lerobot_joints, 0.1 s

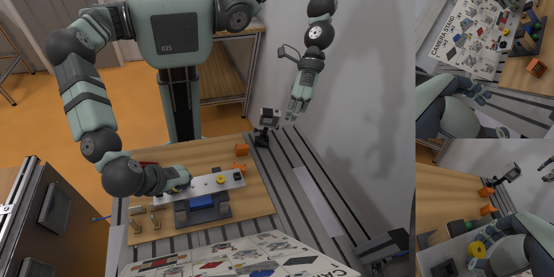R joints 104 7 30 50 -12 -71 -101, 568 -68 135, -1 0 -100, -45 90 1, 20, tips 13 23 104, 20 56 105, 5 55 105, -8 34 55. L joints 171 43 -9 126 9 -11 -62, 437 294 224, 0 1 -100, -86 52 0, 44, tips 13 -11 104, 20 -68 105, 5 -68 105, -8 -34 55. Torso joints 746. Base. Camera 845 -40 635, -65 13 -75, 20 98 0
{"right_j1.pos": 104.1, "right_j2.pos": 7.4, "right_j3.pos": 29.6, "right_j4.pos": 50.0, "right_j5.pos": -11.7, "right_j6.pos": -71.4, "right_j7.pos": -100.7, "right_grip.pos": 25, "right_thumb_x.pos": 12.9, "right_thumb_y.pos": 23.2, "right_thumb_z.pos": 104.4, "right_index_x.pos": 19.7, "right_index_y.pos": 56.3, "right_index_z.pos": 105.2, "right_middle_x.pos": 5.0, "right_middle_y.pos": 55.1, "right_middle_z.pos": 104.9, "right_ring_x.pos": -8.1, "right_ring_y.pos": 33.7, "right_ring_z.pos": 55.2, "left_j1.pos": 170.7, "left_j2.pos": 42.5, "left_j3.pos": -8.9, "left_j4.pos": 126.0, "left_j5.pos": 8.8, "left_j6.pos": -11.0, "left_j7.pos": -62.4, "left_grip.pos": 55, "left_thumb_x.pos": 12.7, "left_thumb_y.pos": -10.8, "left_thumb_z.pos": 104.2, "left_index_x.pos": 20.2, "left_index_y.pos": -68.0, "left_index_z.pos": 105.4, "left_middle_x.pos": 5.1, "left_middle_y.pos": -67.6, "left_middle_z.pos": 104.7, "left_ring_x.pos": -8.2, "left_ring_y.pos": -34.1, "left_ring_z.pos": 55.1, "t1.pos": 745.5, "forward.pos": 0.0, "left.pos": 0.0, "turn_left.pos": 0.0}

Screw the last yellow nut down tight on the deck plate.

{"right_j1.pos": 103.8, "right_j2.pos": 7.0, "right_j3.pos": 29.5, "right_j4.pos": 49.1, "right_j5.pos": -12.0, "right_j6.pos": -72.8, "right_j7.pos": -101.2, "right_grip.pos": 3, "right_thumb_x.pos": 14.9, "right_thumb_y.pos": 43.2, "right_thumb_z.pos": 97.5, "right_index_x.pos": 18.7, "right_index_y.pos": 47.3, "right_index_z.pos": 102.2, "right_middle_x.pos": 5.0, "right_middle_y.pos": 47.1, "right_middle_z.pos": 100.9, "right_ring_x.pos": -8.1, "right_ring_y.pos": 33.7, "right_ring_z.pos": 53.2, "left_j1.pos": 170.9, "left_j2.pos": 42.5, "left_j3.pos": -9.0, "left_j4.pos": 126.2, "left_j5.pos": 8.9, "left_j6.pos": -10.9, "left_j7.pos": -62.4, "left_grip.pos": 55, "left_thumb_x.pos": 13.0, "left_thumb_y.pos": -10.7, "left_thumb_z.pos": 104.2, "left_index_x.pos": 20.1, "left_index_y.pos": -68.2, "left_index_z.pos": 105.4, "left_middle_x.pos": 5.1, "left_middle_y.pos": -67.8, "left_middle_z.pos": 104.7, "left_ring_x.pos": -8.2, "left_ring_y.pos": -34.1, "left_ring_z.pos": 55.2, "t1.pos": 745.6, "forward.pos": 0.0, "left.pos": 0.0, "turn_left.pos": 0.0}
